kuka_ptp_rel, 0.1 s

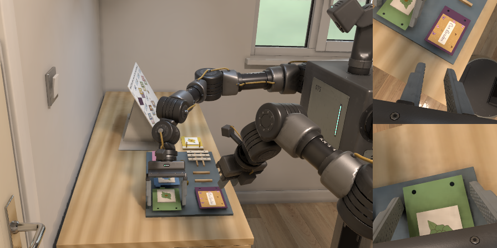R joints 87 5 -97 62 -51 17 -114, 630 62 848, 4 56 -83, 100 -6 0, 92. L joints 88 51 -70 122 -71 10 -89, 482 180 976, 14 -55 -82, -97 -26 1, 28. Torso joints 656. Base. Camera 747 1015 1483, -16 -91 -37, -99 16 4

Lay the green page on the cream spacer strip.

R: PTP_REL {A1 0.05, A2 0.13, A3 0.06, A4 0.25, A5 -0.05, A6 -0.03, A7 0.06}
R: GRIP(79.4)
